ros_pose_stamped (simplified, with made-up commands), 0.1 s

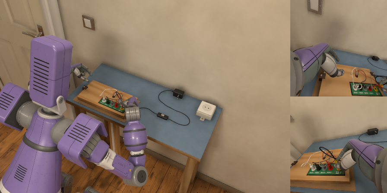R 486 -116 74, 12 73 -67, 99 -17 0, 2, tips 15 34 125, 16 56 126, 7 44 64, -10 42 58. L 511 128 145, 21 -74 -64, -96 -27 0, 20, tips 15 -22 124, 15 -71 125, 7 -43 74, -10 -40 66. Base. Camera -382 -677 1202, 62 31 -72, 47 -88 3
right_pose: {position: {x: 0.4861, y: -0.1157, z: 0.0738}, orientation: {x: -0.698, y: -0.590, z: -0.310, w: 0.263}}
right_gripper: {position: 0.0017}
right_thumb: {thumb_x: 0.0146, thumb_y: 0.0335, thumb_z: 0.1245}
right_index: {index_x: 0.0160, index_y: 0.0560, index_z: 0.1259}
right_middle: {middle_x: 0.0065, middle_y: 0.0445, middle_z: 0.0643}
right_ring: {ring_x: -0.0103, ring_y: 0.0419, ring_z: 0.0578}
left_pose: {position: {x: 0.5106, y: 0.1283, z: 0.1452}, orientation: {x: 0.722, y: -0.547, z: 0.337, w: 0.255}}
left_gripper: {position: 0.0201}
left_thumb: {thumb_x: 0.0148, thumb_y: -0.0223, thumb_z: 0.1241}
left_index: {index_x: 0.0151, index_y: -0.0714, index_z: 0.1250}
left_middle: {middle_x: 0.0067, middle_y: -0.0433, middle_z: 0.0741}
left_ring: {ring_x: -0.0100, ring_y: -0.0405, ring_z: 0.0657}
base: {forward: 0.0000, left: 0.0000, turn_left: 0.000}

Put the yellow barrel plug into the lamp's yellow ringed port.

right_pose: {position: {x: 0.4850, y: -0.1166, z: 0.0678}, orientation: {x: -0.698, y: -0.587, z: -0.309, w: 0.269}}
right_gripper: {position: 0.0000}
right_thumb: {thumb_x: 0.0152, thumb_y: 0.0416, thumb_z: 0.1225}
right_index: {index_x: 0.0173, index_y: 0.0473, index_z: 0.1230}
right_middle: {middle_x: 0.0065, middle_y: 0.0445, middle_z: 0.0641}
right_ring: {ring_x: -0.0102, ring_y: 0.0418, ring_z: 0.0582}
left_gripper: {position: 0.0198}
left_thumb: {thumb_x: 0.0151, thumb_y: -0.0231, thumb_z: 0.1241}
left_index: {index_x: 0.0143, index_y: -0.0718, index_z: 0.1250}
left_middle: {middle_x: 0.0066, middle_y: -0.0434, middle_z: 0.0743}
left_ring: {ring_x: -0.0100, ring_y: -0.0403, ring_z: 0.0654}
base: {forward: -0.0001, left: 0.0000, turn_left: 0.000}
